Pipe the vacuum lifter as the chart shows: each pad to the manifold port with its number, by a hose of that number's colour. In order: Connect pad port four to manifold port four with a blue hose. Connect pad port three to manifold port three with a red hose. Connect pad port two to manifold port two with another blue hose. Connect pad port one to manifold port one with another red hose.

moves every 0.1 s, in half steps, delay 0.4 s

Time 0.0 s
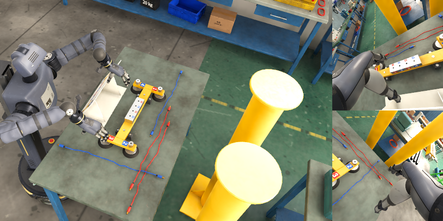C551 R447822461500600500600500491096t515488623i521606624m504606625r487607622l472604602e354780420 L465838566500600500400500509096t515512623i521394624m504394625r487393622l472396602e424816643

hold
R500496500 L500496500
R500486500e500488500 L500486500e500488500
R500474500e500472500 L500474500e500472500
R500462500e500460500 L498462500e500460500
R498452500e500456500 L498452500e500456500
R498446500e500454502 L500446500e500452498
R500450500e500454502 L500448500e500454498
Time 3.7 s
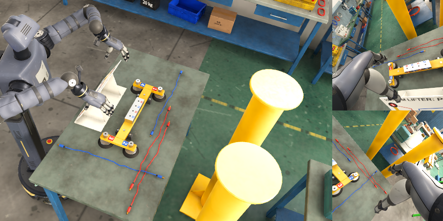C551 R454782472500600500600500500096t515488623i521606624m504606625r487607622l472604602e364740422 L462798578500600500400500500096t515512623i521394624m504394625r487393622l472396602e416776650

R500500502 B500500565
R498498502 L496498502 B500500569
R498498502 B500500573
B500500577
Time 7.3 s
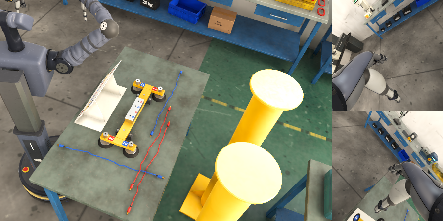C551 R411782655500600500504500600096t515488623i521606624m504606625r487607622l472604602e456739565 L305797667500600500496500400096t515512623i521394624m504394625r487393622l472396602e230776621

L504500502 B514499458
B516499454
R502500500 B518499450
B520499445
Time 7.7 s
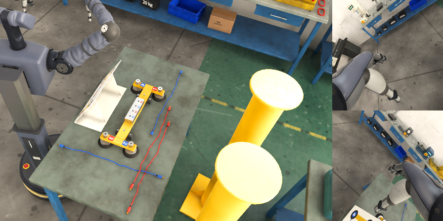C551 R422782652500600500513500599096t515488623i521606624m504606625r487607622l472604602e459740558 L318798674500600500487500401096t515512623i521394624m504394625r487393622l472396602e239776637

R502500500 B521499440
B523499435
B524498432
B525498428
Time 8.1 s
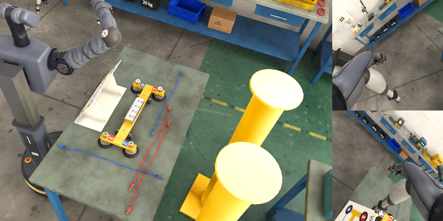C551 R436782647500600500526500597096t515488623i521606624m504606625r487607622l472604602e461740550 L336798682500600500474500403096t515512623i521394624m504394625r487393622l472396602e251776653

B526498426
B528498424
R500500498 B528498421
L502500498 B529498418
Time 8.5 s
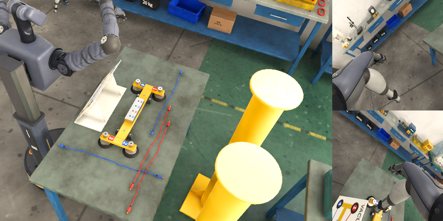C551 R457782635500600500545500589096t515488623i521606624m504606625r487607622l472604602e461740536 L365798690500600500455500411096t515512623i521394624m504394625r487393622l472396602e275776677

B529497416
B530497415
B530497415
B530497416
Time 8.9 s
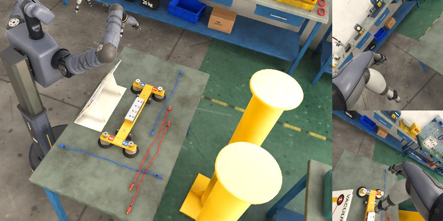C551 R477782617500600500564500577096t515488623i521606624m504606625r487607622l472604602e459740519 L401798692500600500436500423096t515512623i521394624m504394625r487393622l472396602e309776699

B530497415
B530497416
B530497416
B530497417
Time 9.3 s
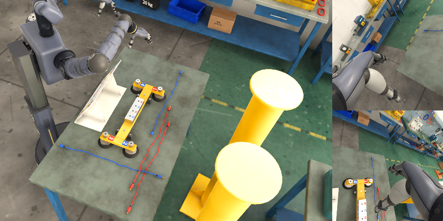C551 R496782588500600500584500555096t515488623i521606624m504606625r487607622l472604602e449740498 L445798681500600500416500445096t515512623i521394624m504394625r487393622l472396602e365776716

B529497419
B528497421
B527497423
B526498426
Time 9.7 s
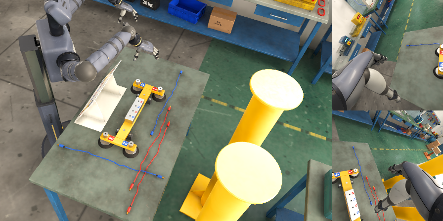C551 R504782563500600500594500535096t515488623i521606624m504606625r487607622l472604602e440740487 L475798665500600500406500465096t515512623i521394624m504394625r487393622l472396602e399776717

B525498429
B524498431
B523498434
B522498440
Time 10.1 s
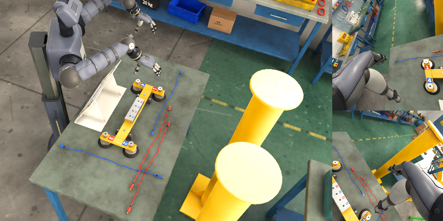C551 R507782534500600500599500511096t515488623i521606624m504606625r487607622l472604602e425740476 L503798640500600500401500489096t515512623i521394624m504394625r487393622l472396602e443776709

B520498444
L498498502 B518498448
L498498504 B516498453
R498498502 B514498458
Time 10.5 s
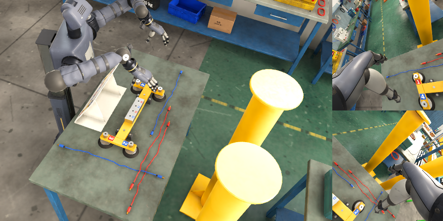C551 R503782508500600500599500489096t515488623i521606624m504606625r487607622l472604602e409740469 L523798612500600500401500512096t515512623i521394624m504394625r487393622l472396602e484776690

B513499463
R500500502 B511499468
R502500502 B509499474
L500500502 B507499479
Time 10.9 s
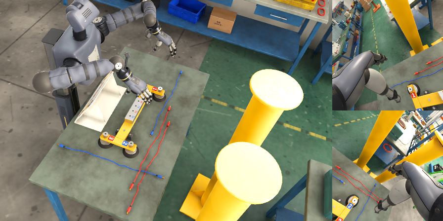C551 R498782493500600500597500476096t515488623i521606624m504606625r487607622l472604602e400740467 L531798594500600500403500524096t515512623i521394624m504394625r487393622l472396602e501776679

B505499484
L498500504 B503499489
hold
R500500502
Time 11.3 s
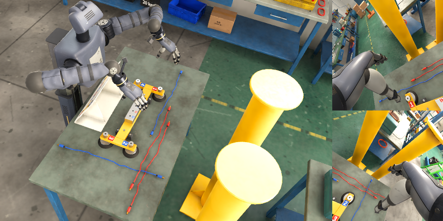C551 R493782483500600500594500467096t515488623i521606624m504606625r487607622l472604602e393740467 L536798580500600500406500534096t515512623i521394624m504394625r487393622l472396602e516776665

hold
hold
hold
hold
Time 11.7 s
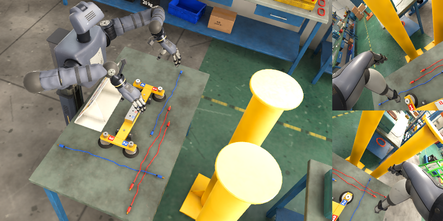C551 R492782482500600500594500465096t515488623i521606624m504606625r487607622l472604602e392740466 L537798578500600500406500535096t515512623i521394624m504394625r487393622l472396602e517776664

hold
hold
B500500500
Lm500502500
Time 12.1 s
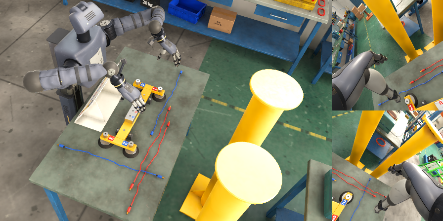C551 R492782481500600500594500465096t515488623i521606624m504606625r487607622l472604602e392740467 L536798578500600500406500535096t515512623i521394624m504394625r487393622l472396602e518776663

Li498500500m500519499r500511501l500502501
Li496500500m500544485r500542494l502524507
Li495500500m501554462r502563467l506554496
Lm502539457r503549448l507560468
Li498500500m502516471l504536455
Lm501503489l501509466
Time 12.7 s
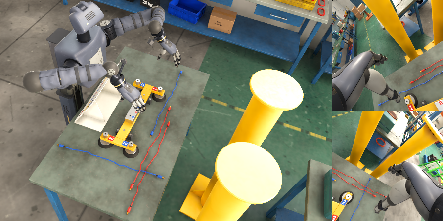C551 R492782481500600500594500465096t515488623i521606624m504606625r487607622l472604602e391740467 L536798578500600500406500535096t515512623i520394624m504408625r487402622l472398604e518776663

Lm500501494l500499488
Lm500500495r500499495l501500495
Rm500498500 Ll501500497
Ri498500500m500481499r500489501l500498501 Ll500499497
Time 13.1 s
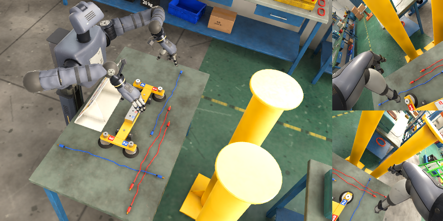C551 R492782481500600500594500465096t515488623i521606624m504606625r487607622l472604602e391740467 L536798578500600500406500535071t515512623i515395624m506456580r490461572l478462569e518776663

Ri496500500m500456485r500458494l502476507
Ri495500500m502446462r502437467l506446496
Rm502461457r503451448l507440468
Ri498500500m502484471l505464455
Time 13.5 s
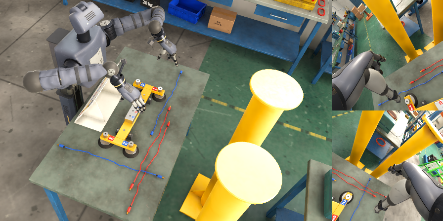C551 R492782481500600500594500465096t515488623i521606624m504604625r487606622l472604602e392740467 L536798578500600500406500535072t515512623i515394624m506456574r490460566l479461560e518776663

Rl501491466
Rm500499494l500501485
Rt500501500i500499500m500500495r500501495l500501494 Lt500499500i500501500
R494510501504498498500t500509501i500491501 L503506508502500500500t500491502i500509502
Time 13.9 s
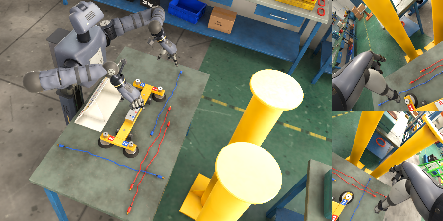C551 R492782481500600500594500465073t515488623i516604624m506547590r489542589l477548596e391740467 L536798578500600500406500535072t515512623i515394624m506456574r490460566l479461560e518776663

R486524503509492495500t500514501i500488501 L506516521504500498500t500487501i500512501
R476542504515486491500t500515501i500485501 L513530533506500497500t500486501i500515501
R465560507521482490500t500513500i500486500 L518542546509498495500t500489500i500512500
R459570508525480486500t500513500i500487500 L521550556511498493500t500489500i500512500
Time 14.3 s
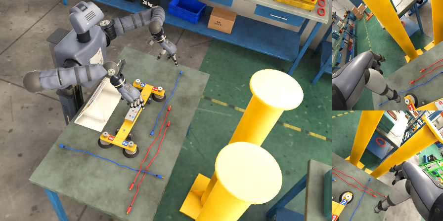C551 R492782481500600500594500465071t515488623i515605624m506543576r490539569l479539561e392740467 L536798578500600500406500535071t515512623i515395624m506456574r490460566l479461560e518776663

R457574508527478487500t500513500i500488500 L522554562513500493500t500488500i500512500
R461570508527478487500t500512500i500488500 L522552560513500493500t500489500i500512500
R467564511523480488500t500510500i500488500 L521550554511498493500t500490500i500512500
R471562513521480490500t500509500i500495500e505704492 L521546552511498493500t500491500i500505500
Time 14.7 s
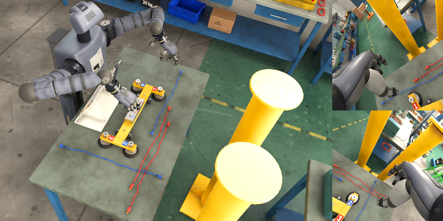C551 R487791483505599511596498473045t515505624i515587625m506543574r490540566l479539559e385752459 L539804585502600504406501535047t515496625i515412625m506456574r490460566l479461560e516780669

R470576515521480490500t500507500i500496500e504700522 L523550556513498495500t500495500i500502500e474516540
R468590519521480490500t500503500i500497500 L524554563513498495500t501491498i501512497m500500499r500500499l500500499
R477598528515484491500t500502499i500496499e488650563 L524554565513500493500t500497500i500503500m500500501r499500500l501500500
R493600535504490496500t501515496i502484496m500500498r500501498l500500498e487598555 L524556567513500491500t501489498i501510498m500500499r500500499l500500499
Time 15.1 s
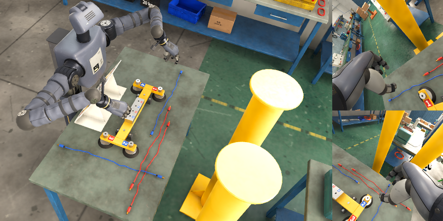C551 R479806485512594531599491487022t515520624i515571625m506543574r490540566l479539559e378791449 L544815598507599513406503534025t515482625i515428626m506456574r490460566l479461560e511786679

R518592544490500503500t500505499i500495499m500501500r500500499l501500500 L526558567513498491500t502477493i503520493m500500497r500500497l500500498
R537582550479508506500t501513497i501489497m500500498r500500498l500500499 L526558565513498493500t499502501i499496501m500500501r500500501l500500501
R546568547473514509500t499493502i498508502m500500501r500500501l500500501e551482475 L526558565513500493500m500500502l500500501
R548554541469518511500e588516484 L526558565513500493500r500500502
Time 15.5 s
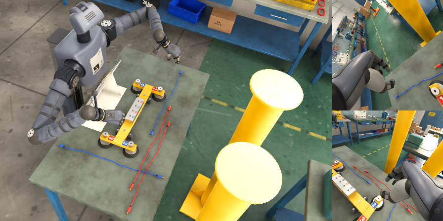C551 R473826491514588546599484500012t515528624i516565625m506543574r490540566l479539559e377835461 L550827613512596523406504534012t516473624i516435625m506457574r490460566l479461559e503791690

R553542537467520511500m500500502e617540499 L526556563511498493500
R554538539467518509500e627550516 L526556565511498491500t500502500
R552538539467518509500 L526558565513498491500
R550540539467518511500 L524558565513498493500
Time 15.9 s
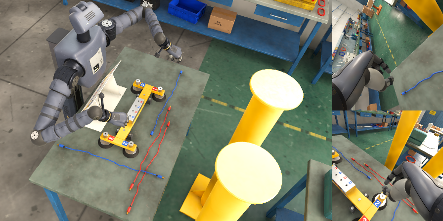C551 R481844501511594531599490497003t515534623i516560624m506544573r490540565l479539559e386835458 L556840627517593533406506534011t515471624i515435625m506456574r490460566l478461559e495795697

R550542539467518511500 L524558565513500493500
R552542539467518511500 L524558565513500493500
R552542539467518511500 L524558565513498493500
R550544539467518511500 L524558563513498491500
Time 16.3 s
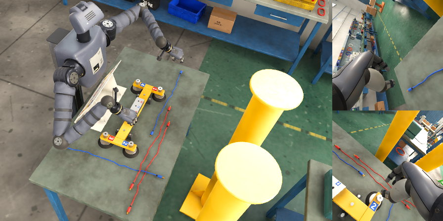C551 R492853508506600507599495485011t515528624i515565625m506544575r490540566l479539559e414845464 L562852641522589541406508533014t515474625i515433626m506456575r490460566l478461559e490797701

R550544539467516509500 L522562560511500491500
R550546539469516509500 L521564556511500493500
R548550539471514509500e584468540 L517564548509500495500
R545556535473514509500e593432517 L516562538506500497500
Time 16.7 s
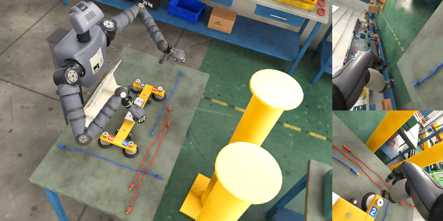C551 R503862515497598482596498472011t515528624i515565625m506544575r490540566l479539559e436850477 L567864656525583550406509533015t515474625i515433626m506456575r490460566l478461559e487799702

R542566524475514508500e580442528 L515566536506498497500
R540584526477512508500e551488557 L513574531506498497500
R536596526481510506500e529518573 L511578531504500496500e524524478
R528598523485508505500e515526572 L509572527504500496500
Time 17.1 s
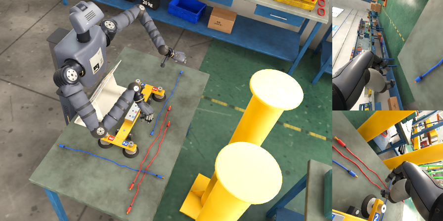C551 R513872523486591461592498462011t515528624i515565625m506544575r490540566l479539559e455844487 L572878668529578555406511533015t515474625i515433626m506456575r490460566l478461559e488803701

R521584516490506503500e506522559 L508556521
R513564511494504501500 L503542512502500498500
R507538507 L501524508
R502516504500500500500
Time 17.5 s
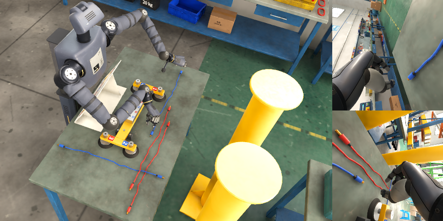C551 R520887527478583449589496455011t515528624i515565625m506544575r490540566l479539559e462843497 L574892674530575558406511533015t515474625i515433626m506456575r490460566l478461559e492807698

hold
R498500500 L500498498
hold
hold
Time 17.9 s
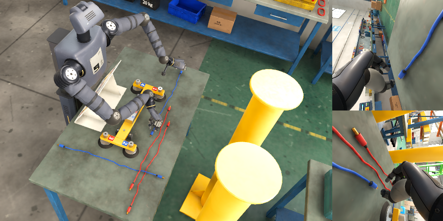C551 R524901530474580445587495452011t515528624i515565625m506544575r490540566l479539559e463847507 L576902677531574560406512533015t515474625i515433626m506456575r490460566l478461559e495811695

R496516496500494500500 L500516496
R495534491500492500500 L501534494500502500500
R495538491500494500500 L499538494
R498532496500496500500 L498532496
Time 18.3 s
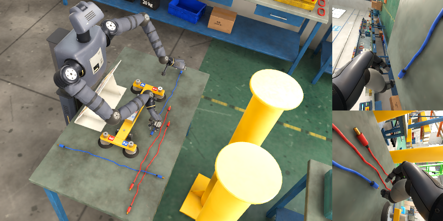C551 R524902530475580445587495452011t515528624i515565625m506544575r490540566l479539559e463847508 L576902678531574560406512533015t515474625i515433626m506456575r490460566l478461559e495811695

R498528498 L498530498
R500524500 L500524500
R500516500 L500514500
Lt504501500
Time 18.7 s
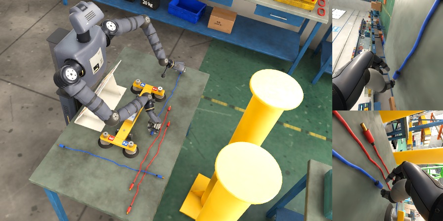C551 R523908529477580444589495455011t515528624i515565625m506544575r490540566l479539559e461849507 L576908676531574560407512534015t515474625i515433626m506456575r490460566l478461559e497815692

Rt503499500 Lt505501500
Rt504498501 Lt506502501
R498506498t505498501 Lt507502501
R498504498 L502504502t508502501
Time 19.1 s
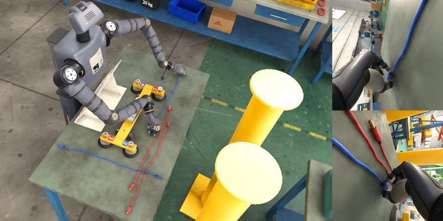C551 R523911529477580444590495456011t512529624i515565625m506544575r490540566l479539559e461850509 L576911676532574560407512534014t511473624i515433626m506456575r490460566l478461559e498817690

R500502498t506498501 L502502502
L500502502t508502501
Rt506498501 Lt508501501
hold
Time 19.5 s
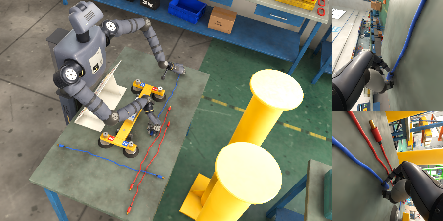C551 R523911529477580444590495456011t512529624i515565625m506544575r490540566l479539559e461850509 L576911676531574560407512534014t511473624i515433626m506456575r490460566l478461559e498817690

Rt504504500i500497500 Lt505497501i500505500
Rt502505500i500496500 Lt502495500i500506500
Rt501506500 Lt501494500i500506500
R500504500t502506500i501496500 Lt502493500i501506500
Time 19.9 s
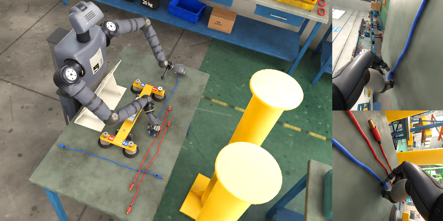C551 R523911528477580444590495456011t514528624i515565625m506544575r490540566l479539559e461850508 L576911676531574560407512534014t514474624i515433626m506456575r490460566l478461559e497817691

Rt502506500i500496501 Lt503494500i501506500
Ri500499500 Lt503493500i501506500
Rt503510497i501493497m500500499r500500499 Lt504490497i501509497m500500499r500500499
Rt504518493i503484493m500500497r500500497l501500497 Lt505482494i503517493m500500497r500500497l501500498
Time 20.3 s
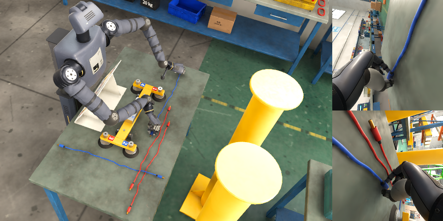C551 R523911529477580444590495456006t513532625i515562625m506544574r490540566l479539559e461850508 L575911676531574560407512534007t512470625i515439626m506456574r490460566l478461559e497817691

Rt504523491i504478491 Lt505476490i504523489
Rm500500497r500500497 Lm500500497r500500497l501499497
Rm500500497r500500497l501500498 Lm500500497r500500497
Rt505522491m500500497l501500498 Lm500500497r500500497l500500498
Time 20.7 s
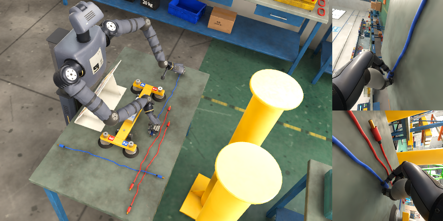C551 R523911529477580444590495456003t513534624i516560625m506544573r490540565l479539559e460850508 L576911676531574560407512534003t512467625i516442626m506456573r490460565l478461559e497817691

Rm500500497r500500497l500500498 Lm500500497r500500497l500500498
R500500500m500500497l500500498 L500498498
R500482500502500500500m500500497r500501497l500500498 L498476498500504504500t506478492m500500497r500499497l500499498
R498462500506498499500t504519494i503482493m500500497l500501498 L496452498497508510500t506481494i501519492m500500497l500499498
